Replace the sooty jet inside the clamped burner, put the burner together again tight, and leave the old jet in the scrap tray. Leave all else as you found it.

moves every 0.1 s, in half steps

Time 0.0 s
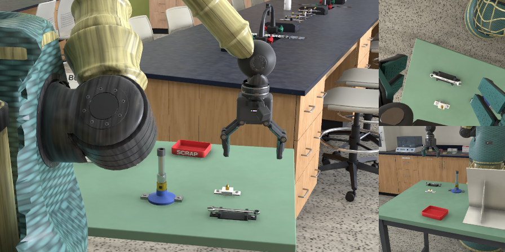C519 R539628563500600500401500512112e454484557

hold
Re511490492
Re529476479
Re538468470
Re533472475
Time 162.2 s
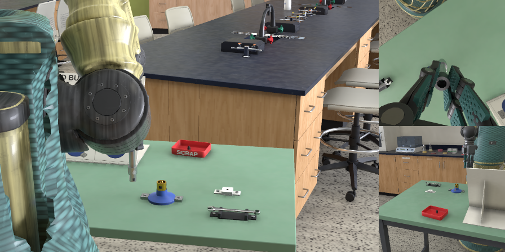C519 R464636606500600501442500581018e446471553

R580494537497456501500
R571504532500462500500
R547512522501472498500
R528514512501482498500
R514516507501490498500
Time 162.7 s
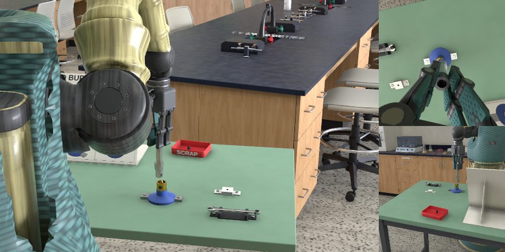C519 R480637613500600500419500559018e463473559

R505516503
R502512501
R498506499
R498502499
hold
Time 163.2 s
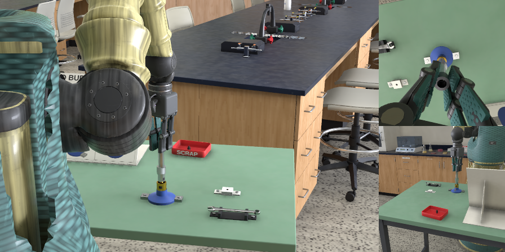C519 R481641614500600500419500558018e464475562

hold
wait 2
R498500499
R498504499
R500506500
R500506500
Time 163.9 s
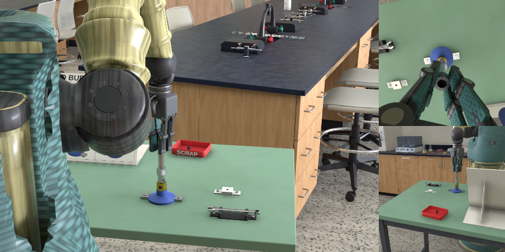C519 R481642614500600500419500558018e465475562

R500506500
R498506499
R498504499
hold
hold
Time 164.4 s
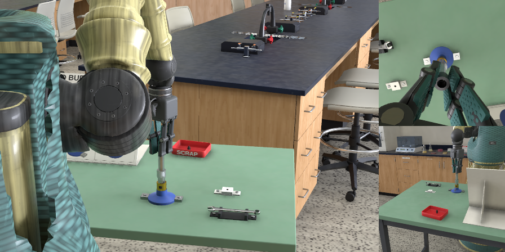C519 R481643614500600500419500558018e465476563

hold
hold
R500504500500516500500
R500508500500530500500
R500506500500536500500
R500502500500536500500
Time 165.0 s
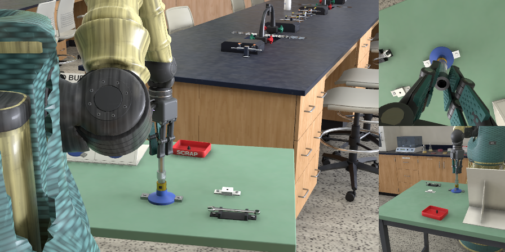C519 R481644614500600500431500572018e462477565

R501504498500536500500
R499504497500536500500
R498502499500536500500
R500500500500538500500
R500500500500558500500
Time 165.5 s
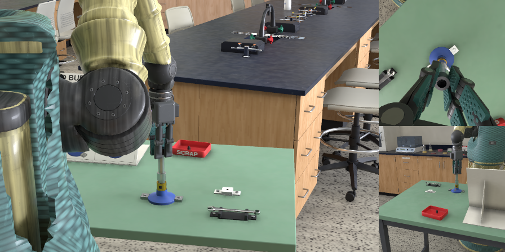C519 R481645614500600500461500592018e456479566

R500500500500582500500
R500502500498600499500
R498502499499608497500
R498502499499600497500
R500502500498592499500e436526505
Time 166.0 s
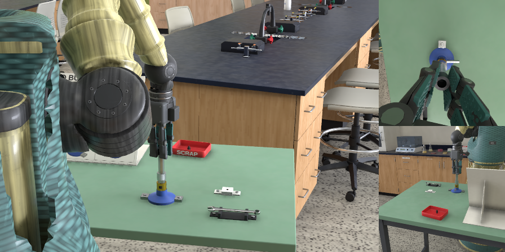C519 R481645613499600501548500588018e437485567

R500502500498588499500e471514503
R498502499498586499500e490506502
R498502499498586499500e495504502
R497502501497586501500e497504501
R497502501497586501500e499504502
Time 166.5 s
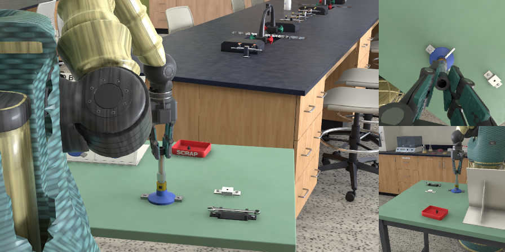C519 R481645613500600501598500522018e433486567

R497502501497586501500e503502504
R497502501499586502500e505500503
R497502501499588502500e505500503
R497502501499588502500e510498503
R499502502499586502500e512498502
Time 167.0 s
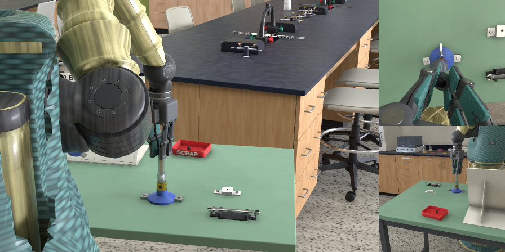C519 R481645613501600500581500442018e433486567

R499502502499586502500e499504502
R499502502499586502500e496504503
R498502504499586502500e503500504
R499502502502586501500e508498502
R499502502502586501500e511496501
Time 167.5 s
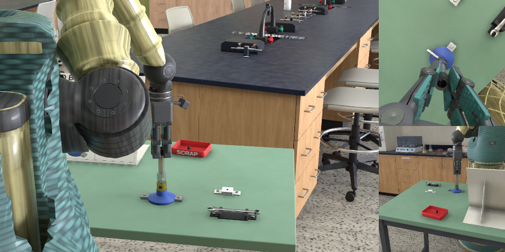C519 R481645613500600500511500401018e432487567

R499502502500586500500e512496502
R499502502502586501500e513496500
R499502502502588501500e509498500
R499502502500588500500e508498502
R499502502500586500500e502502501
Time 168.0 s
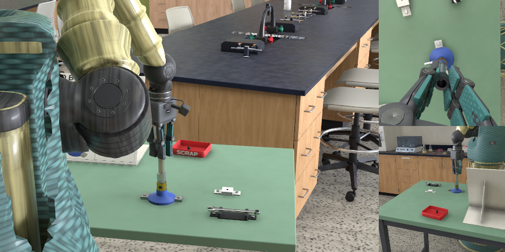C519 R481645614500600500433500426018e433486567

R499502502502586501500e496504500
R499502502502580501500e504500502
R499502502500568500500e521492502
R499502502500546500500e527490500
hold
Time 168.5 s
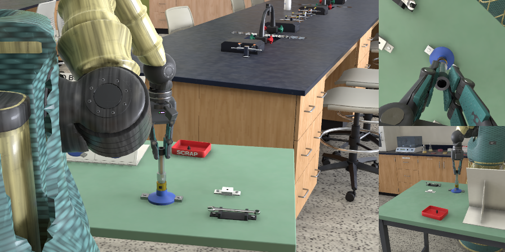C519 R481645614500600500401500483018e435486567

R499502502502504501500
hold
R500500500500500500500
hold
hold
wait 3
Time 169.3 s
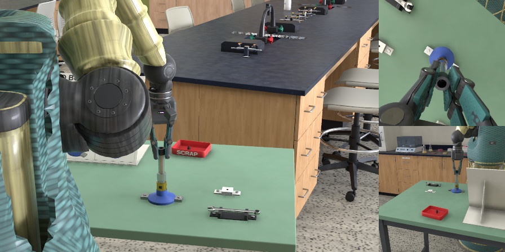C519 R481645613500600500401500486018e435485567

hold
hold
hold
R500500500500500500513
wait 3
R498500499500488500500
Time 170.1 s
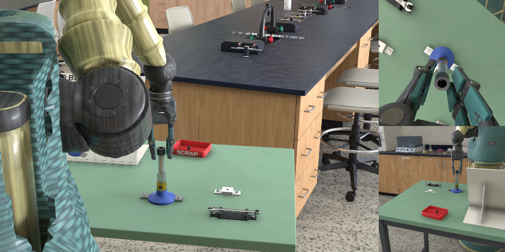C519 R481645614500600500401500486031e435485567

R500500500500450500500e544484498
R500500500500416500500
R500500500501398503500e581476495
R500500500500388500500e589476494
R500498500500386500500
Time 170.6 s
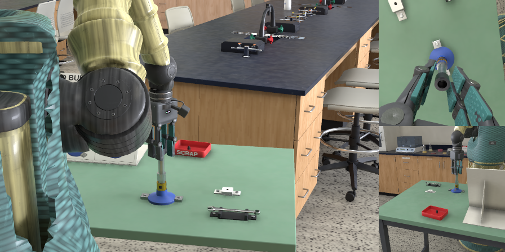C519 R481646614500600500440500420031e453480566

R498498499500388500500
R498498499500392500500
R498500499500398500500e540496496
R500500500500402500500
R500500500500402500500
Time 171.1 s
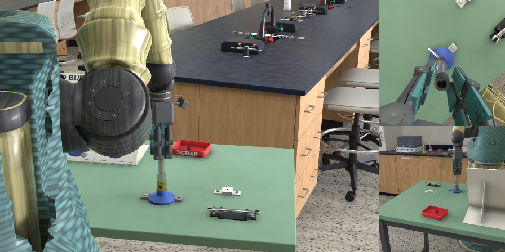C519 R481646614500600500538500407031e466478565

R498498499500400500500
R498500499500400500500
R500500500500400500500
R500500500500400500500
R500500500500400500500
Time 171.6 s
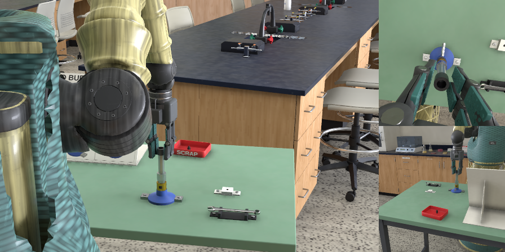C519 R481646614501600500598499479031e466478565

R498498499499400502500
R498498499499400502500
R500500500500400500500
R500500500500400500500
R498500499500400500500
